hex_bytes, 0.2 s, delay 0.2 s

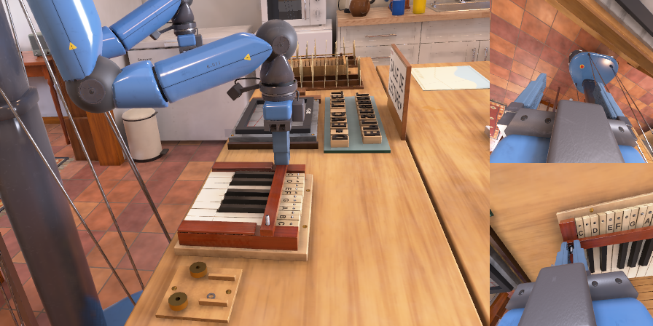R 45 349 749, 0 100 0, -19 0 -98, 11. L -186 284 1236, 0 100 0, 17 0 -99, 94. Base. Camera 1294, -4 43 90, 100 9 0

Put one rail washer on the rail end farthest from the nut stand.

800800800800800800B86800800800800800800000800800800
